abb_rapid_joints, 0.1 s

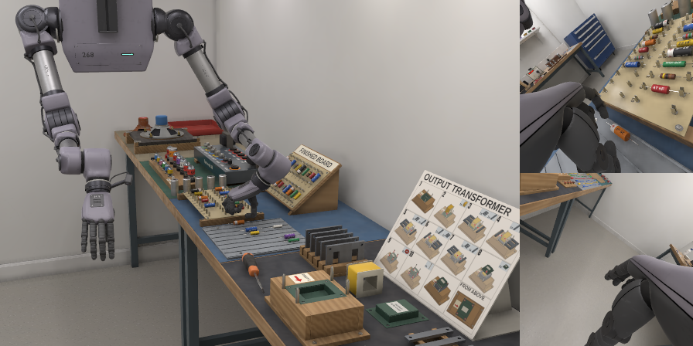R joints 26 -12 61 164 51 -172, 621 -38 901, 0 -1 -100, 100 0 0, 96, tips 15 -12 123, 26 105 124, 5 106 125, -16 106 122, -40 102 103. L joints 1 29 80 66 -102 -115, 302 376 836, -6 -7 -100, 37 92 -8, 21, tips 15 -21 108, 23 -71 110, 5 -44 74, -11 -40 66, -27 -38 59. Torso joints 606. Base. Camera 2176 -24 1516, -94 23 -27, 24 97 1
T_ROB_R: MoveAbsJ [26.4,-12.2,61.2,163.9,51.4,-172.4], vmax, fine, tool0;
T_ROB_R: g_MoveTo 96.0;
T_ROB_R: Set_thumb [15.0,-12.1,123.1];
T_ROB_R: Set_index [25.9,105.4,124.4];
T_ROB_R: Set_middle [5.0,106.3,125.3];
T_ROB_R: Set_ring [-16.1,106.2,121.7];
T_ROB_R: Set_little [-39.7,102.0,103.2];
T_ROB_L: MoveAbsJ [0.9,28.8,79.8,65.9,-102.4,-115.0], vmax, fine, tool0;
T_ROB_L: g_MoveTo 21.0;
T_ROB_L: Set_thumb [15.2,-21.4,108.5];
T_ROB_L: Set_index [23.1,-71.1,109.7];
T_ROB_L: Set_middle [5.0,-43.6,74.0];
T_ROB_L: Set_ring [-11.3,-40.1,65.8];
T_ROB_L: Set_little [-27.0,-37.5,59.3];
Set_torso [606.3];
Set_base [0.0,0.0,0.0];

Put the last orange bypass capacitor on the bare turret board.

T_ROB_L: MoveAbsJ [0.4,28.2,78.1,64.9,-101.0,-116.9], vmax, fine, tool0;
T_ROB_L: g_MoveTo 21.2;
T_ROB_L: Set_thumb [15.3,-21.4,108.2];
T_ROB_L: Set_index [23.3,-71.2,109.6];
T_ROB_L: Set_middle [5.0,-43.4,73.6];
T_ROB_L: Set_ring [-11.5,-39.8,65.7];
T_ROB_L: Set_little [-27.1,-37.5,59.4];
Set_base [-0.3,0.0,0.0];
